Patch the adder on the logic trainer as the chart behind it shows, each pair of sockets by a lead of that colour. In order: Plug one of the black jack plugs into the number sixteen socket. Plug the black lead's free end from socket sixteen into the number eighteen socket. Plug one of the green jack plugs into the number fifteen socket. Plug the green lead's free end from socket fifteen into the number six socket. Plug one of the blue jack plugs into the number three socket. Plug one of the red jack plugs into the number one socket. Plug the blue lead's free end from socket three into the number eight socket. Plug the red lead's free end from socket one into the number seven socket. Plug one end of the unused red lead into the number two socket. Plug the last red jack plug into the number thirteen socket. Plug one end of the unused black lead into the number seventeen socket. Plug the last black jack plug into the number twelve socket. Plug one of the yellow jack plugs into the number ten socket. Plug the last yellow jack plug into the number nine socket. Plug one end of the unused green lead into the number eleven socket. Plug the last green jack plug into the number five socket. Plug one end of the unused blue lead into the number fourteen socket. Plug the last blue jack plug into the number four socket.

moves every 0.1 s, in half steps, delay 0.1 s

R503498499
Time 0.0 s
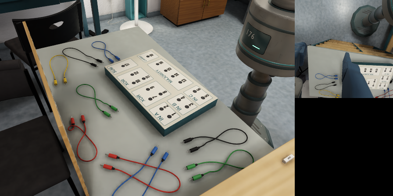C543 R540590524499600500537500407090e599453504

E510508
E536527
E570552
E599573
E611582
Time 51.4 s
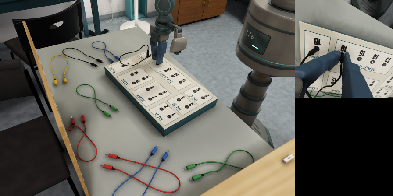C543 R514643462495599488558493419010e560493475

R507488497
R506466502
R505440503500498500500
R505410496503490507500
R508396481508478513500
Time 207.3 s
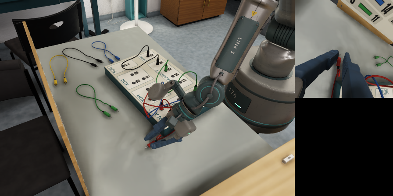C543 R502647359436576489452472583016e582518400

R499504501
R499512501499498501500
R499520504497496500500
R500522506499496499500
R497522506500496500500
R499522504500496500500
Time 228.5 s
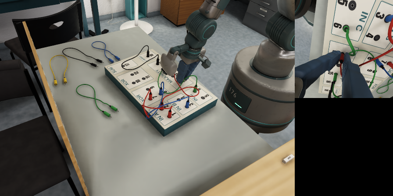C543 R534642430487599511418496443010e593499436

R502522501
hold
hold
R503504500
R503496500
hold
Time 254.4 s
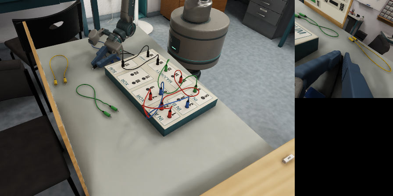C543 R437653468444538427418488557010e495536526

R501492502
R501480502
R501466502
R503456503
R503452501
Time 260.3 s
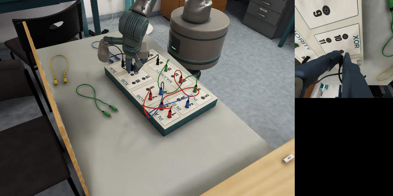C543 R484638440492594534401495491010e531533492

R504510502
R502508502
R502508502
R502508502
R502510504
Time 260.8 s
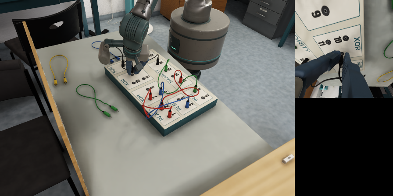C543 R484641440492594534401495491010e531534491

R502512504
R500514502
R502516502
R502518502
R502520504
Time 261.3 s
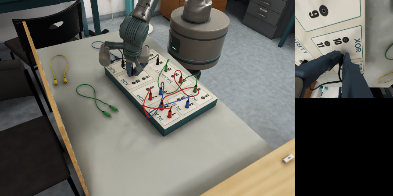C543 R484643440492594534401495491010e530536491

R502520504
hold
hold
R500508504
R500498504
R502494504
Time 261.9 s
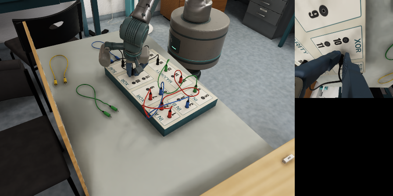C543 R484643440492594534401495491010e530536490

R502494504498500502500
hold
hold
hold
R498492502500500500510
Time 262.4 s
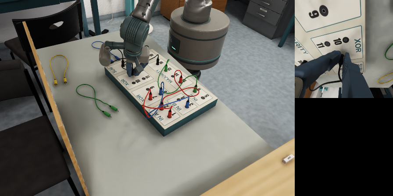C543 R484643440492594533401494491010e531535491

R498490502500500500505
hold
R500496504498500500500
R501498508480500498500
R503498514464500497500
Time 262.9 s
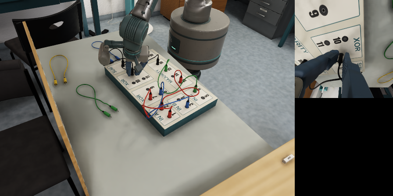C543 R484642440492594532401494491015e530535491

R503494516462500497500
R503498510472500498484
R502500502484500499500
hold
hold
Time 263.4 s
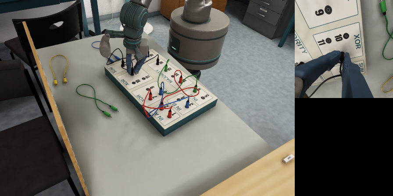C543 R484642442493599509401494492010e531523502

hold
R504500502
hold
R504502502
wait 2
R502502502502500498500
R502502502504500498500
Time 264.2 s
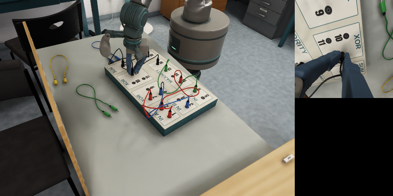C543 R484642442493599509401494492010e531523502

R502506502
R502510504
R502514504
R502518504
R502518504
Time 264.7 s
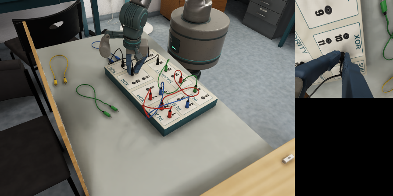C543 R484642442494599510400494492010e531524501

hold
hold
R502502502
R502494502
R502492502
hold
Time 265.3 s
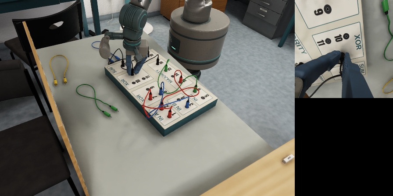C543 R484643442494599511400495492010e530524501

hold
hold
hold
R502490502
hold
R502488502
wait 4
R500494502500500500510
R498496502500500500506
R498494502
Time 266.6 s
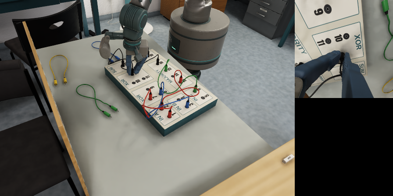C543 R484643442493599511400494492013e531524501

R500490502
R500468498
R500440496
R492408495492498497500
R476392498482496495500
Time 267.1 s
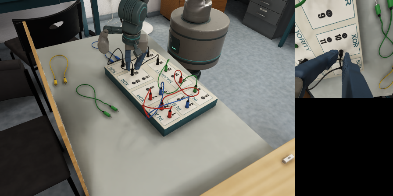C543 R483637441494599511400494492017e532522502

R438406499467492489500
R403438501455488486500
R379472503449486486500
R372486503447488489500
R372494502445488489500
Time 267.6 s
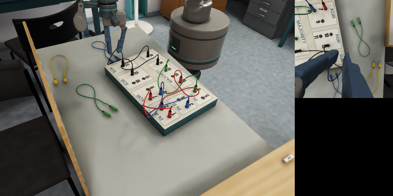C543 R463618440503597478401500484017e525516515

R370496501445488490500
R369502501445488491500
R372510502444490492500
R380530501444490492500
R392554501442490492500
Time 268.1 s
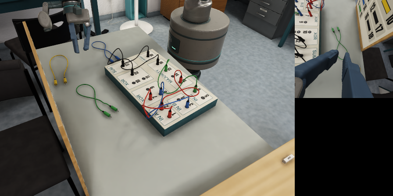C543 R431619441515577438403498474017e501531523

R415582499441492495500
R435600499444494496500
R460596497452496496500
R478582496464496497500
R492556498479498498500
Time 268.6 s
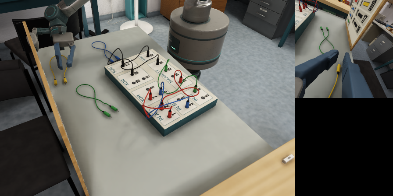C543 R412639440523543413405489470017e480568528

R499536497
R503516499
hold
hold
hold
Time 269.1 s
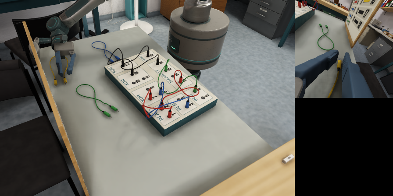C543 R411646440524538410405488470017e477581529

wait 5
R504496500
hold
hold
hold
R501504498
R499510497
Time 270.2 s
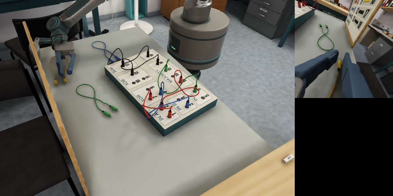C543 R412646440524538410405488470017e477581529

R499518497
R498518499
R500522500
R500520500
R502516501500498500500
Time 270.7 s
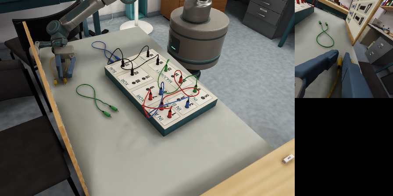C543 R411650439524538411405488470017e477587529

R502508501
R502504501
hold
hold
R502504501501500503483
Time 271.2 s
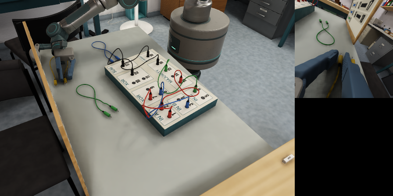C543 R410652439525537411406489469017e477592529

hold
hold
hold
R503502502500502500500
hold
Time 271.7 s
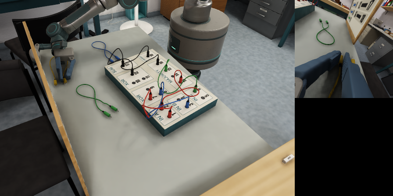C543 R410653439525538411406488469010e477592529

R503500502
R503496502
R503486502
R503474502
R504458501
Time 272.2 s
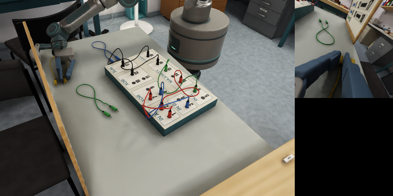C543 R410652439524538411406488469010e477590529

R504450501
R504454501
R503466502
R503482502
hold
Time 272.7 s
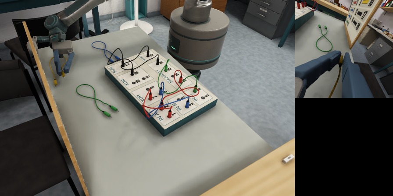C543 R410643439524538411406488469010e477581529

hold
hold
R503482502505500503500
R503464502510500507500
R509436501522502514500
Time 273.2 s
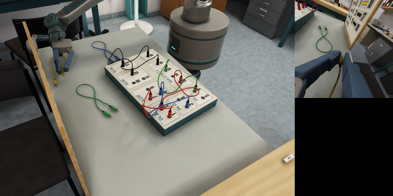C543 R410641439524539411406488469010e477580529

R519422500532502521500
R544406495542504527500
R569412490548502529500
R598434484552502530500
R614466479555500529500
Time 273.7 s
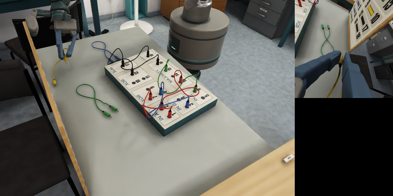C543 R420622437511568427408479467010e490546525

R626488479553500528500
R627498477553498528500
R627502479554498526500
R626502478555498524500
R625500480556500523500
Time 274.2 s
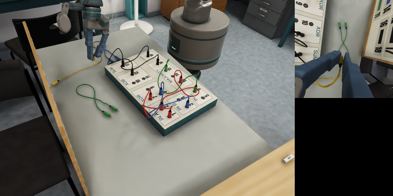C543 R448620432494591460413475457010e517521516

R625498480556500523500
R626502481557498523500
R621510482556498520500
R594536488553500516500
R565562494546500512500
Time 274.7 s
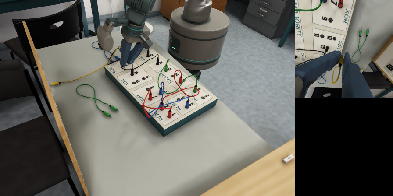C543 R481621426474596509418483445010e537521501

R533576500531500508500
R514568504514500504500
R503548507
R502530504
R502512501
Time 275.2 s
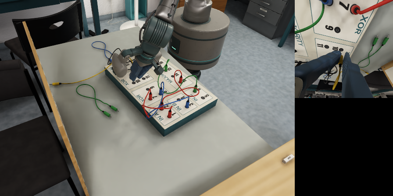C543 R487637425469591527419489442010e540534487

hold
hold
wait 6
R499496504
hold
hold
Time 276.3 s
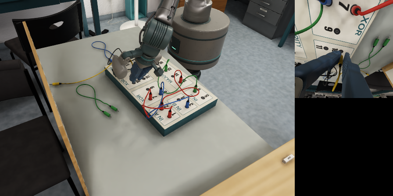C543 R487638425469591527419489442010e540535487

hold
R502502504
R502508504503500499500
R502510504
R502508501
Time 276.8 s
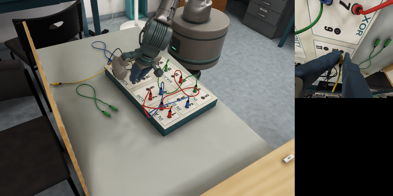C543 R487640426469591528419490442010e540535486

R502510504
R502512504
R501510503
hold
hold
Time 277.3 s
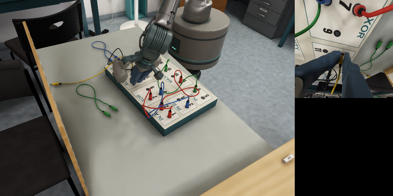C543 R487642426469591528419491442010e539537485

hold
R499498502498500499510
R497496501498500499506
hold
R499496502497500501500
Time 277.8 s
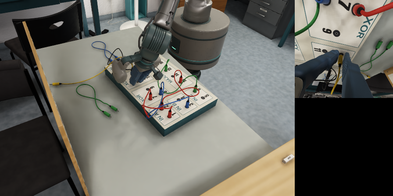C543 R487642426470591528419491442016e539538485

R501494506489500491500
R499492509479500481500
R497492512472500474500
R498496513472500474500
R499496509477500480500
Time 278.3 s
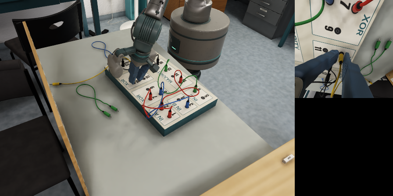C543 R487642427482597514418493443016e536532491

R500496507485500487500
R502496504492500494500
hold
hold
R501498503500500500484
hold
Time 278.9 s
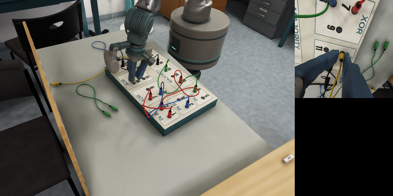C543 R486642428489599505417494444016e533528496

hold
hold
hold
hold
R503498502
hold
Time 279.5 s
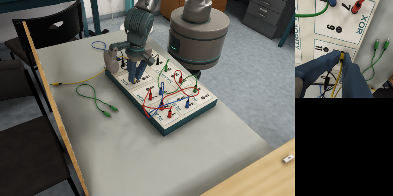C543 R486642428489599505417494444010e533528496

hold
R502498501504500501500
R502498501508500503500
R502500501506500502500
R501502503
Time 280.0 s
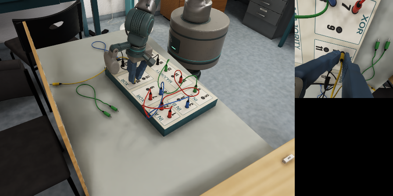C543 R486642428489599508417495444010e533529495

R501508503
R501514503
R501520503
R501522503
R501522503
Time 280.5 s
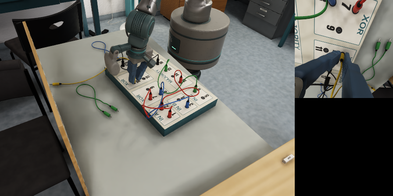C543 R487642427488599509418495444010e533530494

hold
hold
R501504503
R501494503
R501492503
hold
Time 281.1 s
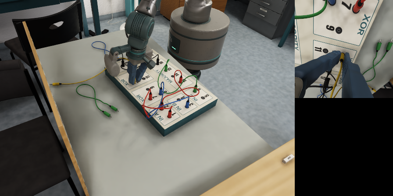C543 R486643427489599509418496444010e533530494

hold
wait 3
R501490503
R501488503
hold
R501486503
